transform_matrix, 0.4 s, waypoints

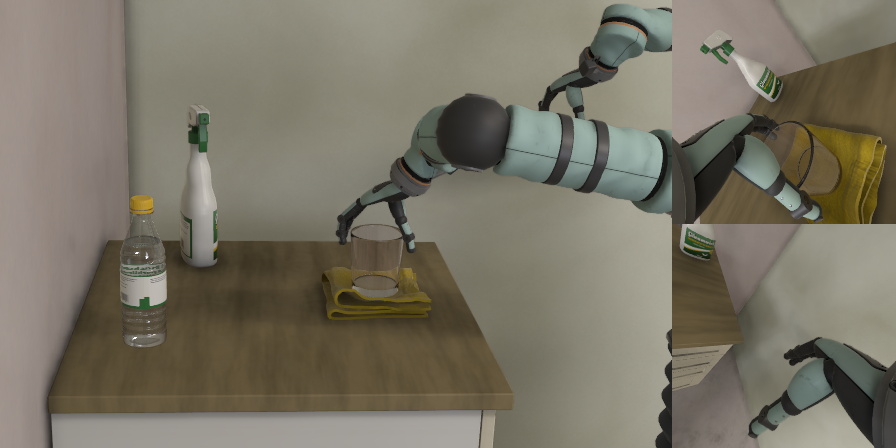R 504 12 246, 0 0 -100, 100 0 0, 81, tips 13 -10 103, 18 89 104, 3 90 105. L 534 377 96, 0 0 -100, -86 -50 0, 81, tips 13 16 100, 18 -99 98, 3 -93 103. Camera -690 1369 627, 76 -57 -30, -59 -81 3
right matrix: 0.000 1.000 -0.003 0.504 1.000 0.000 -0.001 0.012 -0.001 -0.003 -1.000 0.246; gripper: 0.081; thumb: 0.013 -0.010 0.103; index: 0.018 0.089 0.104; middle: 0.003 0.090 0.105
left matrix: 0.502 -0.865 0.001 0.534 -0.865 -0.502 -0.002 0.377 0.002 0.001 -1.000 0.096; gripper: 0.081; thumb: 0.013 0.016 0.100; index: 0.018 -0.099 0.098; middle: 0.003 -0.093 0.103

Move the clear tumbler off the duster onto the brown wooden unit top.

right matrix: 0.000 1.000 -0.002 0.504 1.000 0.000 -0.001 0.012 -0.001 -0.002 -1.000 0.246
left matrix: 0.502 -0.865 0.000 0.534 -0.865 -0.502 -0.003 0.377 0.002 0.001 -1.000 0.112; thumb: 0.013 0.017 0.099; index: 0.018 -0.097 0.099; middle: 0.003 -0.096 0.102
